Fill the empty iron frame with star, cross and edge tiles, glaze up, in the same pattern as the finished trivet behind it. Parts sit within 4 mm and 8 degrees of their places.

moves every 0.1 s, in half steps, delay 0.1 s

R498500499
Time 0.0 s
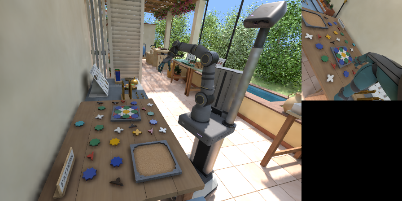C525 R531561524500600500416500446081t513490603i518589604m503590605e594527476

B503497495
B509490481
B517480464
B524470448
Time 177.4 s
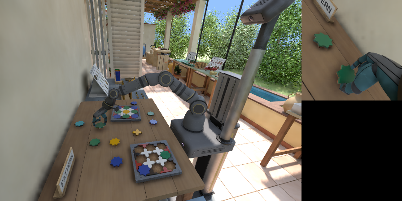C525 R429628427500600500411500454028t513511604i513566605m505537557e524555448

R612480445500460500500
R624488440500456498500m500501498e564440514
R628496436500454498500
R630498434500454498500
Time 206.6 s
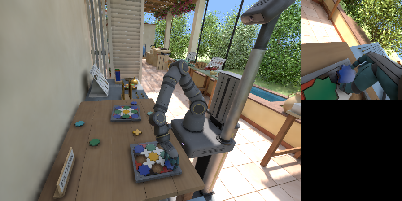C525 R530630363500600500560500420029t513511604i513567605m506538553e539538440

Rt500498500i500502500
Rt500498500i500502500
Rt500497500i500503500
Rt500495500i500506500m500499503
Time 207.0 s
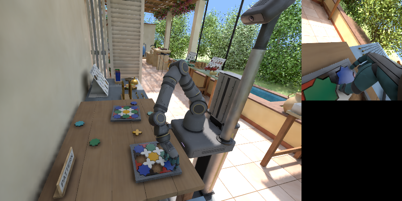C525 R530630363500600500560500420032t513509604i513569605m506538553e539538440

Ri500505500m500500505
Rm500500505
Rm500500505
R500492500m500499504
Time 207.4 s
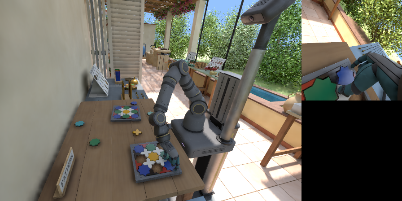C525 R530630363500600500560500420039t513505604i513574606m506537558e539538440

R500478500m500499504
R496470512500502500500
R489472530500508500500
R478480557500516500500
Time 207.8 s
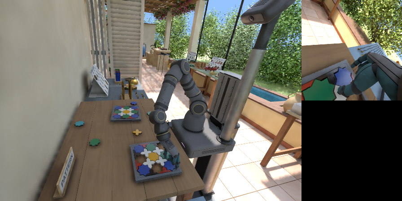C525 R530627363500600500559500420039t513504604i513574606m505536562e541537440

R467488583500522500500
R459494605500528500500
R454496621500532500500
R452498629500534500500
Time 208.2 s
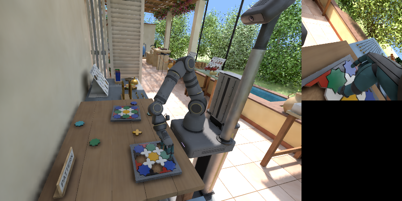C525 R525625377500600500548500413039t513504604i513574606m505536562e549533446

R452498633502536500500
R452500633502536500500
R452500633502536498500
R452500631500536500500
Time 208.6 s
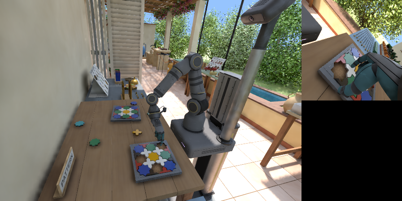C525 R517625398499600500530500404039t513504604i513574606m505536562e560529449

R450500632500536498500
R450500632502536500500
R450500632502536500500
R450500632502536500500
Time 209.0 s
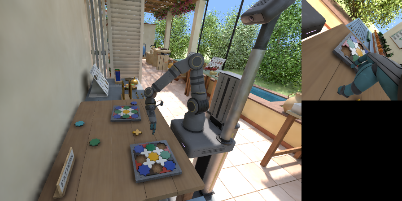C525 R508625420500600499509499400039t513504604i513574606m505536562e563529452

R450500632502536500500
R450500632502536500500
R450500632502536500500
R452500631500536500500
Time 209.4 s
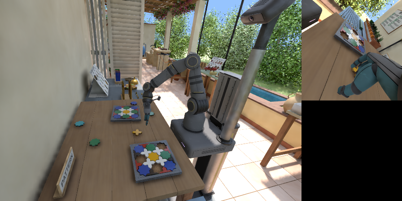C525 R500625442500600500489500401039t513504604i513574605m505536562e562531459

R452500631500536500500
R450500630502536500500
R450500630502536500500
R450500632502536500500
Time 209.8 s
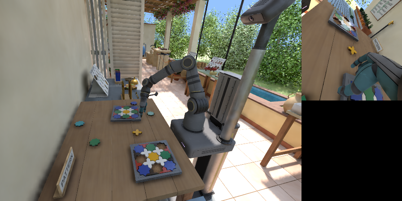C525 R492625463500600500469500405039t513504604i513574605m505536562e560535469

R450500632500536500500
R450500630502536500500
R450500630502536500500
R450500630502536500500
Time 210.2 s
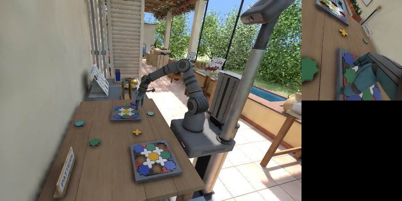C525 R484625485500600500450500414039t513504604i513574605m505536562e557542477

R450500630500536502500
R452500627500536502500
R452504621502534502500
R459506607502530500500
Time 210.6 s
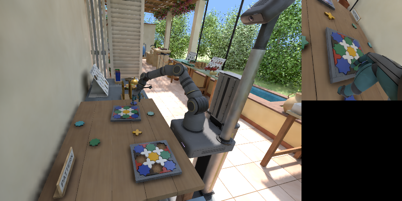C525 R476625507500600499433499426039t513504604i513574606m505536562e552551485

R465508587502526500500
R476506559502518500500
R485504532
hold
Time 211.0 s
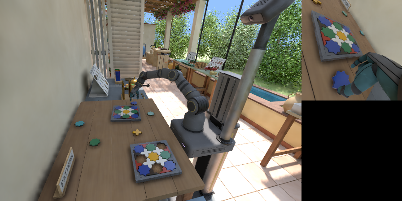C525 R471626521501600500424500435039t513504604i513574606m505536562e546562490

hold
hold
hold
R500512498
R500524498500502500500
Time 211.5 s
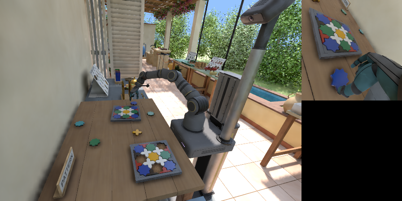C525 R470627522500600500423500436039t513504604i513574606m505536562e545563490

R500536498
R498538500
R498534500
R498526500
